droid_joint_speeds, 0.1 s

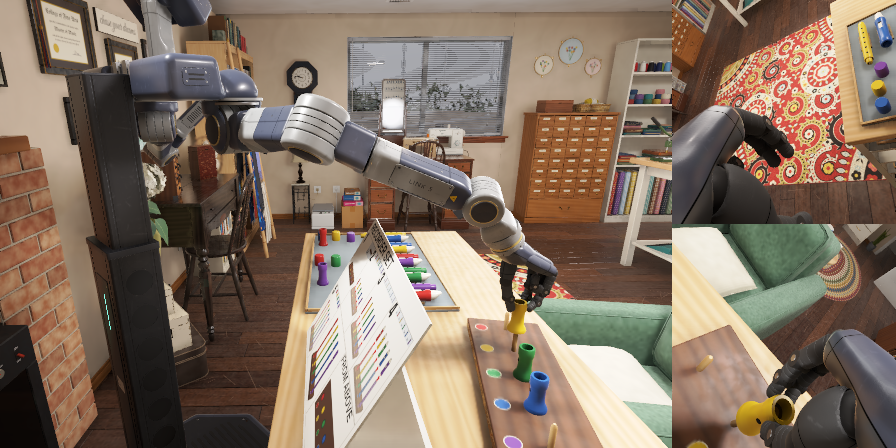R joints 93 90 -120 47 130 -35 -34, 336 -760 127, -3 -3 -100, 87 -50 -1, 18, tips 16 28 125, 24 60 125, 6 61 126, -10 43 56, -22 42 51. L joints 64 72 -52 115 73 -97 17, 442 249 332, 0 0 -100, -94 34 0, 49, tips 15 -15 124, 24 -79 125, 6 -79 125, -10 -40 66, -22 -39 59. Torso joints 673. Base. Camera -404 -1007 496, 68 68 -29, 71 -71 -1

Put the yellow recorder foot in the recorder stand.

[-0.02, -0.12, 0.02, -0.07, -0.04, 0.04, -0.05, 0.97, 0.000, 0.000, 0.000, 0.000, 0.000, 0.000, 0.000, 0.000, 0.000, 0.000, 0.000, 0.000, 0.000, 0.000, 0.000, 0.00, 0.00, 0.00, 0.00, 0.00, 0.00, 0.00, 0.48, 0.000, 0.000, 0.000, 0.000, 0.000, 0.000, 0.000, 0.000, 0.000, 0.000, 0.000, 0.000, 0.000, 0.000, 0.000, 0.000, 0.000, 0.000, 0.00]
